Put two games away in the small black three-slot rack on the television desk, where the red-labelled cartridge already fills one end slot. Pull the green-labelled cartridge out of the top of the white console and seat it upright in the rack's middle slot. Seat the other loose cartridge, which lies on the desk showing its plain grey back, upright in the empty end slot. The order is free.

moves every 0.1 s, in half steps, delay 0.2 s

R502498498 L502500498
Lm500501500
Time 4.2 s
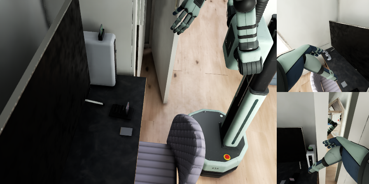C548 R561643570449561439417483553080t513490603i518589604m503590605r489590602e639647632 L535631452440580507513501599081t513510603i518411604m503411605r489410602e612635497

Li498500500m500516499r500509501
Li496500500m500537488r500536496
R504500500 Li496500500m501547468r502554473
Li497500500m502535463r502543457
Lm501515473r502520462
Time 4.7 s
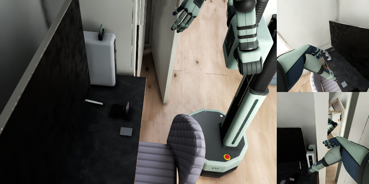C548 R561643570449561439417483553080t513490603i518589604m503590605r489590602e639647632 L535631452440580507513501599068t513510603i514411604m504448592r489447596e612635497

hold
L504498498m500501495
Lm500500496r500499496
L500500500
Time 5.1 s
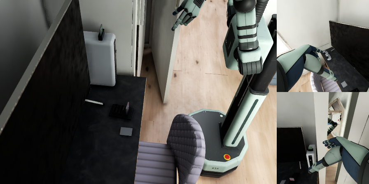C548 R561643570449561439417483553080t513490603i518589604m503590605r489590602e639647632 L535631452440580507513501599061t513511603i513411604m505463565r491467559e612635496

L490508503500502498500
L472520507498506496500
L451534513498512494500
L429548520498516492500
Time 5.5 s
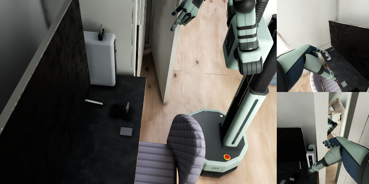C548 R561643570449561439417483553080t513490603i518589604m503590605r489590602e639647632 L532633452442581508515501599061t513511603i513411604m505463562r491466556e611636496

L411568525497518488500e456520496
L397588531497522486500e448526499
L390608538497526484500e438534499
L384628542499528484500e430544498
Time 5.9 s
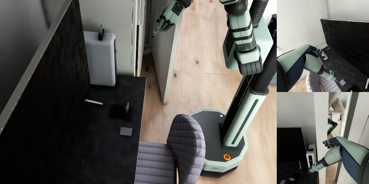C548 R561643570449561439417483553080t513490603i518589604m503590605r489590602e639647632 L515647458450586514528501596061t513511603i513411604m505463562r491466556e601640496

L382654548499530484500e426554498
L387678554501530482500e422566498
L397698557501530482500e422576496
L411716559503530482500e424586496
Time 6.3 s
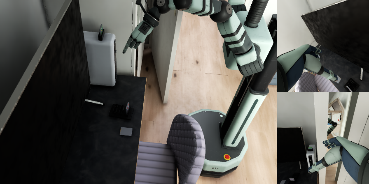C548 R561643570449561439417483553080t513490603i518589604m503590605r489590602e639647632 L491678468466591522547496588061t513511603i513411604m505463562r491466556e586651495

L431732558503528484500e428596496
R504498498 L453746556505526484500e436604495
L476754549507520486500e441612489
L496742530512508491500e453610482
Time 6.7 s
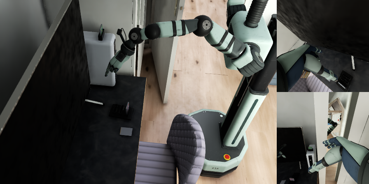C548 R561643570449561439417483553080t513490603i518589604m503590605r489590602e639647632 L475727481484594530563486577061t513511603i513411604m505463562r491466556e572670494

L508716506514494499500e462600470
L515672479514482509500e474580465
L524640461511472513500e480566455
L531612448507466514500e486554453
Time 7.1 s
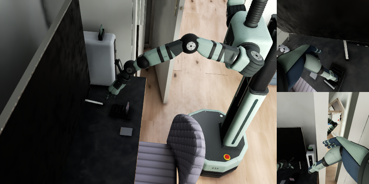C548 R561643570449561439417483553080t513490603i518589604m503590605r489590602e639647632 L475771483485591539561478576061t513511603i513411604m505463562r491466556e564689488

L535586440501462514500e491546448
L537560438497462514500e496534454
L541542438495462512500e498528454
L541524442493466510500e502520452
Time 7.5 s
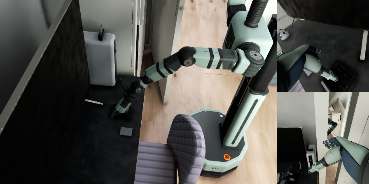C548 R561643570449561439417483553080t513490603i518589604m503590605r489590602e639647632 L482791472466588534542481589061t513511603i513411604m505463562r491466556e562697478

L545516446490470506500e502520454
L544508454488476505500e504516460
L540500462488480503500e504512468
L536496468488484501500e505512472
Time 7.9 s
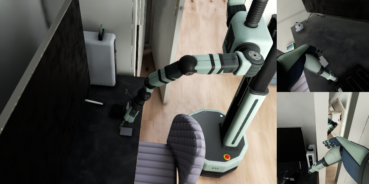C548 R561643570449561439417483553080t513490603i518589604m503590605r489590602e639647632 L490794460455587520522489597061t513511603i513411604m505463562r491466556e563700468

L531492472488486501500e505514474
L525492477490490501500e505514476
L519490481492494500500e503508482
L515492489494496500500e501506490
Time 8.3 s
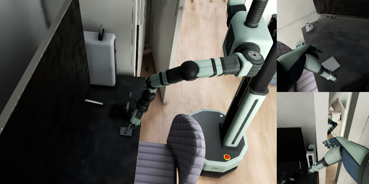C548 R561643570449561439417483553080t513490603i518589604m503590605r489590602e639647632 L496793454453588508512497599061t513511603i513411604m505463562r491466556e564702462

L510494495
hold
L502498498
hold
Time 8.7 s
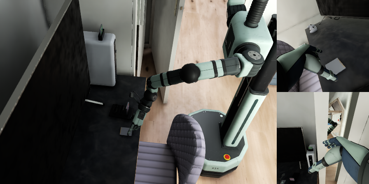C548 R561643570449561439417483553080t513490603i518589604m503590605r489590602e639647632 L498793452453588505511500599061t513511603i513411604m505463562r491466556e564703460

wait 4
L504496502
hold
hold
hold
L494506500500498500500t500497501i500502501
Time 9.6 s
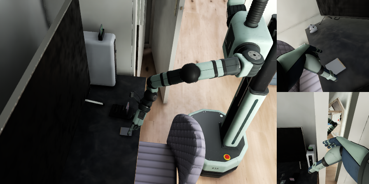C548 R561643570449561439417483553080t513490603i518589604m503590605r489590602e639647632 L498792452453588505511500599061t513511603i513411604m505463562r491466556e564702460

L482512505t500494501i500506501
L474518507500498500500t500491501i500509501
L474522509t500490500i500510500
L482526505t500490500i500509499
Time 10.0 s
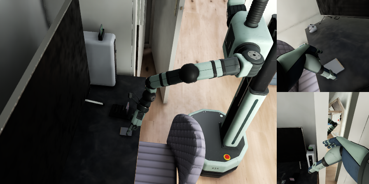C548 R561643570449561439417483553080t513490603i518589604m503590605r489590602e639647632 L495795453453588505509500600052t513505605i513418606m505463562r491466556e564706463

L492528502t500489500i500509500
L498522500500500500500t500489500i500509500
L502514500t500488500i500510500
L502506500t500490500i500510500
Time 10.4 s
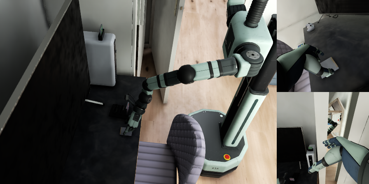C548 R561643570449561439417483553080t513490603i518589604m503590605r489590602e639647632 L492801453454588504509500600033t513492605i513430605m505463562r491466556e563712468

L504504500t500496500i500505500r500500499
Lt500503500i499500500
L502500500t500501500i500502500
Lt500497500i500502500
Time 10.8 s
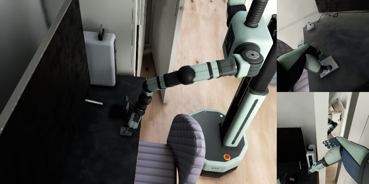C548 R561643570449561439417483553080t513490603i518589604m503590605r489590602e639647632 L492802453454588504509500600022t513484605i513437605m505463562r491466555e563714468

Lt501491499i501509499m500500499
L498498500t500499500i500501500m501500500r500500501
L480498501t499500500m500500501
L462500502m500500501
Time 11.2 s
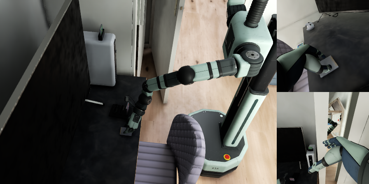C548 R561643570449561439417483553080t513490603i518589604m503590605r489590602e639647632 L492802453453588504509500600015t513480604i513443605m505463562r491466555e563714468

L460504502
L472512491498498500500
L478510499500500502500e531592564
L486512509e526566543
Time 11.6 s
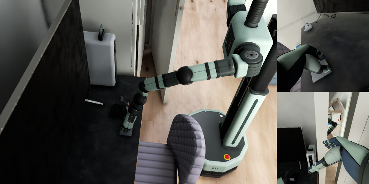C548 R561643570449561439417483553080t513490603i518589604m503590605r489590602e639647632 L484804453454589504509500600018t512482604i513440605m505463562r491466556e565725478

L502510500500498502500e505512510
L529512482e481454479
L539500484e472424463
L548498490t499499500e478428457
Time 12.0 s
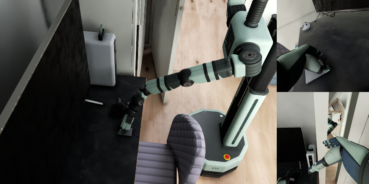C548 R561643571449561439417483553080t513490603i518589604m503590605r489590602e639647632 L484807453453588504508500600019t514482605i513440605m505463562r491466556e566729482

L553498487500498500500
L555498485
L555498485500496500500t499500500
L543498488t499500500
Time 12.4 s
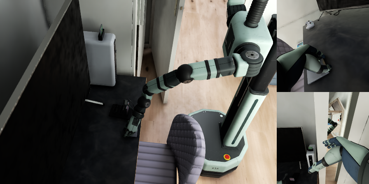C548 R561643570449561439417483553080t513490603i518589604m503590605r489590602e639647632 L494806450453588503507500600018t513482605i513440605m505463562r491466556e563715473

L526498493
L510488495
L500474498t500501500
L504474500t500504500i499496500
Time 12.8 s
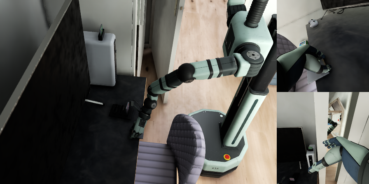C548 R561643570449561439417483553080t513490603i518589604m503590605r489590602e639647632 L500806449453588503505500600018t512482605i513440605m505463562r491466556e563710469

L516488499500502502500t500508500i499493500
L528496497500502504500t500510500i500490500e500486494
L536500496500502506500t500511500i500489500
L540500498500504508500t500511500i500489500
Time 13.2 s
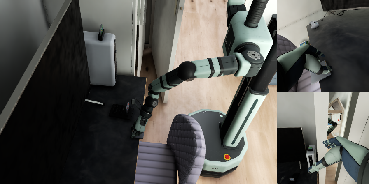C548 R561643570449561439417483553080t513490603i518589604m503590605r489590602e639647632 L502803448452588503506500600028t512488605i512433606m505463562r491466556e563706467

L542502496500504508500t500509500i500491500
L540500496500502506500
L540500496500502506500
L534500496502502506500
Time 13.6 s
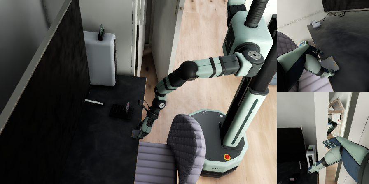C548 R561643570449561439417483553080t513490603i518589604m503590605r489590602e639647632 L510803448447585504508500600045t512500605i512421606m505463562r491466556e563703464

L528500497
L518500499500500504500
L510500499
hold
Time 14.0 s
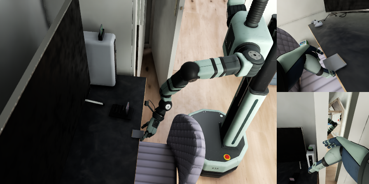C548 R561643570449561439417483553080t513490603i518589604m503590605r489590602e639647632 L515803447445583505509500600046t512501605i513421606m505463562r491466556e564702462

hold
L502508504500502500500
L500518508
L500524506
L500520502
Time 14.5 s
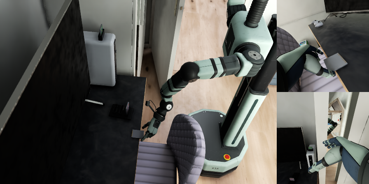C548 R561643570449561439417483553080t513490603i518589604m503590605r489590602e639647632 L516804448444583506510500600046t512501605i513421606m505463562r491466556e564704462

L502512500
hold
hold
Lt500499500i500501500
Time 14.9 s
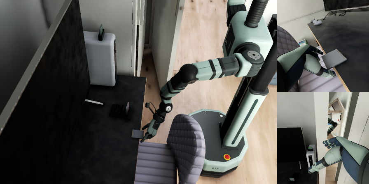C548 R561643570449561439417483553080t513490603i518589604m503590605r489590602e639647632 L515808448444583506510500599046t512501605i513421606m505463562r491466556e564707463

Lt500496500i500504500
Lt500492500i500507500
Lt500490500i500509500
Lt500490500i500510500
Lt500501500i500500499
